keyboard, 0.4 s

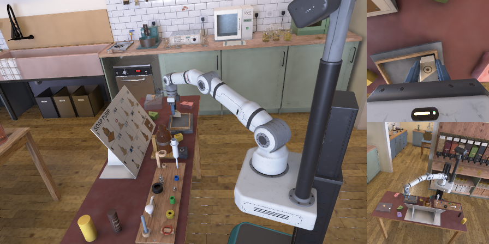R -132 776 1447, 0 100 -1, 15 1 99, 37. Base. Camera 850, -5 51 86, 100 9 0

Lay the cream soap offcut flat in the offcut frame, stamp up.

> f8 w1 x5
